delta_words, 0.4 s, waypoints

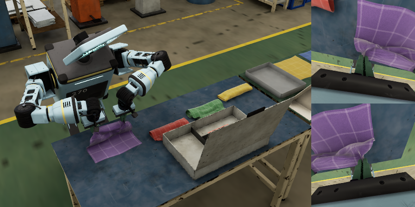R -341 1154 1289, -16 95 27, -85 1 -52, 3. L -192 1155 1381, -15 95 27, -86 1 -51, 3. Base. Camera 1272, -1 61 80, 100 1 0

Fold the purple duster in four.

R right 18 down 24 near 32 tipaway 4 tipleft 3 open 2 L right 18 down 24 near 33 tipaway 4 tipleft 2 close 3 B500500500
